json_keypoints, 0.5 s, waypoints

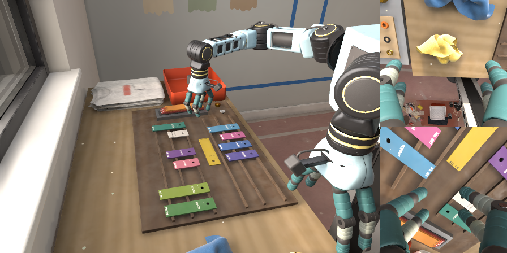R 449 -380 922, 0 -1 -100, 79 61 0, 44, tips 19 -30 130, 19 30 131, -19 30 130, -19 -30 131. L 418 259 1071, 0 0 -100, 0 -100 0, 112, tips 19 66 131, 19 -66 131, -19 -66 131, -19 66 131. Base. Camera 704 509 1434, -20 -82 -54, -97 25 -1
{"right": {"points": [449.0, -379.4, 1042.3, 423.8, -399.7, 922.5, 474.5, -361.0, 922.2], "thumb": [18.6, -29.9, 130.5], "index": [18.6, 30.0, 130.8], "middle": [-18.6, 30.2, 130.5], "ring": [-18.6, -30.1, 131.1]}, "left": {"points": [418.5, 258.9, 1191.5, 418.3, 193.2, 1071.4, 418.2, 324.9, 1071.6], "thumb": [18.6, 66.1, 131.0], "index": [18.6, -66.1, 131.0], "middle": [-18.6, -66.1, 131.0], "ring": [-18.6, 66.1, 131.0]}, "base": [0.0, 0.0, 0.000]}

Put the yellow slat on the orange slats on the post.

{"right": {"points": [447.0, -265.2, 1003.2, 415.3, -266.6, 883.2, 478.9, -264.1, 883.2], "thumb": [18.6, -30.1, 130.4], "index": [18.6, 30.3, 130.8], "middle": [-18.6, 30.6, 130.5], "ring": [-18.6, -30.4, 131.1]}, "left": {"points": [418.3, 259.3, 1191.5, 418.2, 193.4, 1071.5, 418.1, 325.1, 1071.5]}, "base": [0.3, 0.8, 0.000]}
